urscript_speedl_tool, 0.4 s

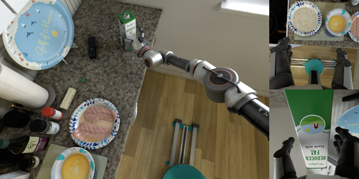R -43 589 593, -55 0 83, -83 0 -55, 116, tips 0 -68 145, 23 66 147, 0 66 147, -23 66 147. L -149 471 -320, -42 90 12, 26 0 96, 126, tips 0 76 145, 23 -74 147, 0 -74 147, -23 -74 147. Camera 712, -1 93 37, 100 2 0

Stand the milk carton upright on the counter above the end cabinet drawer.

speedl(in_tool([-0.012, 0.001, -0.088, 0.00, 0.00, 0.00]), a=5) # right
rq_move(20) # right
set_thumb([0.000, 0.000, 0.000]) # right
set_index([0.000, 0.000, 0.000]) # right
set_middle([0.000, 0.000, 0.000]) # right
set_ring([0.000, 0.000, 0.000]) # right
speedl(in_tool([0.000, 0.000, 0.000, 0.00, 0.00, 0.00]), a=5) # left
rq_move(0) # left
set_thumb([0.000, 0.000, 0.000]) # left
set_index([0.000, 0.000, 0.000]) # left
set_middle([0.000, 0.000, 0.000]) # left
set_ring([0.000, 0.000, 0.000]) # left
